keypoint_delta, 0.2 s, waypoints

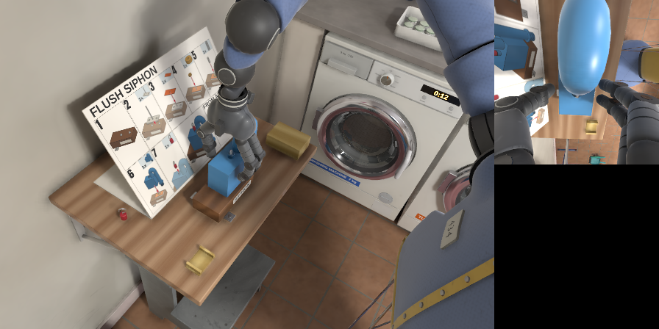R 15 710 630, 0 100 0, 83 0 -55, 75, tips 0 -50 176, 15 48 178, -15 48 178. Camera 828, 6 75 66, 100 -8 0

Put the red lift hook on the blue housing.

R498487499496499502503499497t500499500i500501500m500501500
